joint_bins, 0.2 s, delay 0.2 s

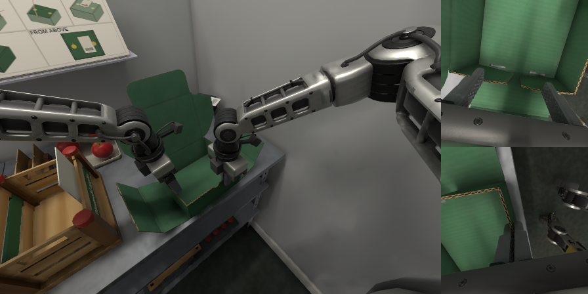R joints 99 25 -121 104 92 -62 -41, 402 -92 70, 0 0 -100, -89 -46 0, 3. L joints 102 28 -119 105 -88 57 12, 424 73 98, 8 -12 -99, -89 -45 -2, 88. Torso joints 475. Base. Head -11 45. Camera 117 -17 502, 70 -14 -70, -20 -98 0

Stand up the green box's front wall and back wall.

128 128 128 127 128 128 127 0 127 127 127 126 128 127 127 208 128 128 128 128 128 128
